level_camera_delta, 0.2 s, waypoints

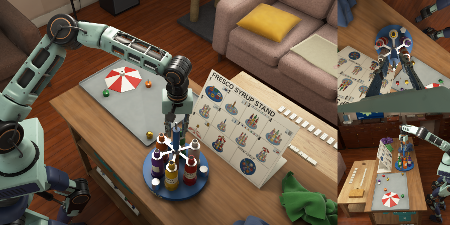R 20 916 698, 0 100 -1, -100 0 -1, 37. Base. Camera 1184, -1 76 65, 100 1 0

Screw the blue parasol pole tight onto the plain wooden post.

R499499500500446500500 B500500500
